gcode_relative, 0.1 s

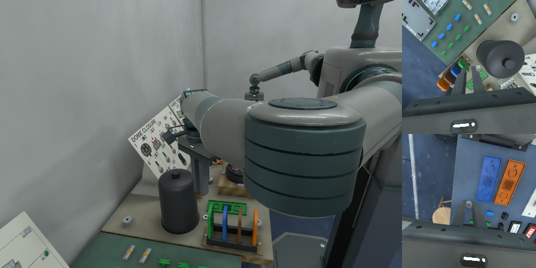R 351 -724 67, 0 0 -100, 100 3 0, 19. L 501 296 193, 0 0 -100, 83 -56 0, 16. Base. Camera 373 785 601, 22 -88 -41, -97 -22 -4

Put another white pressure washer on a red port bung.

T1 G91 G1 X6.7 Y21.7 Z5.3 A0.0 B0.0 C0.0 S9.4
